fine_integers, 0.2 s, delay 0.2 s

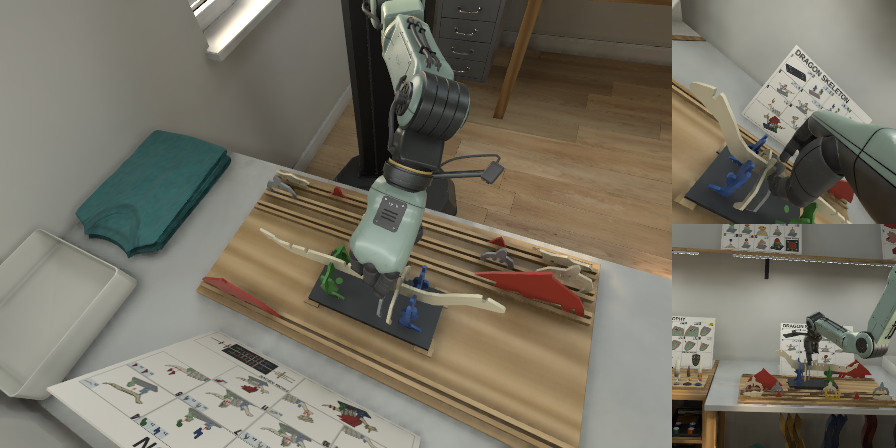R 715 15 145, 4 -10 -99, 91 -40 8, 15, tips 19 32 148, 20 79 150, 8 53 81, -13 49 73. Base. Camera 936 26 656, -52 -17 -84, -10 99 -14
71548,1469,14489,25455,16525,-240,1545,1938,3157,14836,2037,7940,15034,813,5284,8056,-1331,4943,7317,0,0,0

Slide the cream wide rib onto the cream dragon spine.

71494,1765,16965,25382,16633,-226,1323,1959,3358,14838,2028,7908,15044,816,5261,8654,-1331,4843,7917,21,1,0
